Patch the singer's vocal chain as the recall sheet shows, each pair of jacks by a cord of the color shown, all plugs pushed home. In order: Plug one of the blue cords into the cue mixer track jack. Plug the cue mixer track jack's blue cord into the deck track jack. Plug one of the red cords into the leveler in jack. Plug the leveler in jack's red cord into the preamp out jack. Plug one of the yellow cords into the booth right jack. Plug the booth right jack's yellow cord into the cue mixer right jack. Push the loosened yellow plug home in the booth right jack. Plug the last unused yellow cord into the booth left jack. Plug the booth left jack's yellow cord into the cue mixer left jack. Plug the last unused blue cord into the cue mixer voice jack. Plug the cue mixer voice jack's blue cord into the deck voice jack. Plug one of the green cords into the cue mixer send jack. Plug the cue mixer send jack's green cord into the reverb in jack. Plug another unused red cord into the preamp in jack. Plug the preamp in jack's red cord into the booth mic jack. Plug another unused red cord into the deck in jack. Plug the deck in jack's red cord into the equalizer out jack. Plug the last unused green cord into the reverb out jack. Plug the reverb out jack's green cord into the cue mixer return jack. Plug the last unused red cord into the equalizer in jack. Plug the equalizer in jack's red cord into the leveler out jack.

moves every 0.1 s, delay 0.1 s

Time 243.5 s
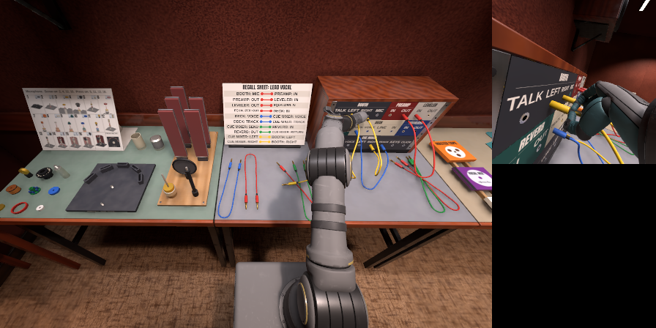C549 R614620411539570560587451501000t515531589i516542590m506538553e543579314 E500549

hold
hold
Ri503486491
R500502504
R500502503
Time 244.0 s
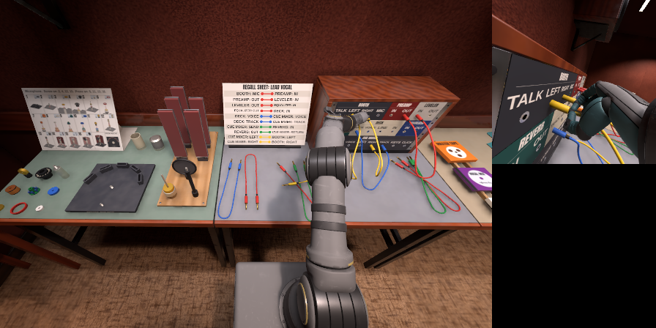C549 R614620410539570559587451501000t515531589i516542590m506538553e543578313 E500549

R500502502
R500501501
R500501500
R501500499
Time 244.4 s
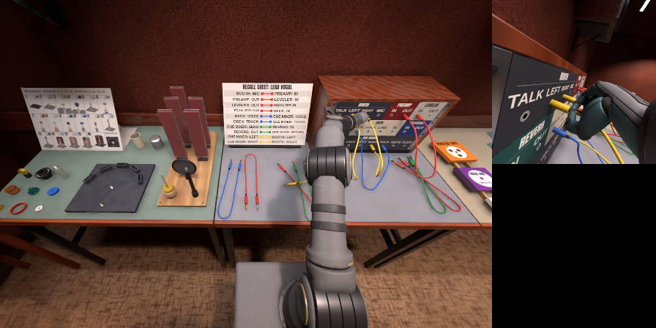C549 R613620410539571559587451501000t514533589i517540589m506538553e542577312 E500549

Ri503488491
hold
Rt504515492
R502500499
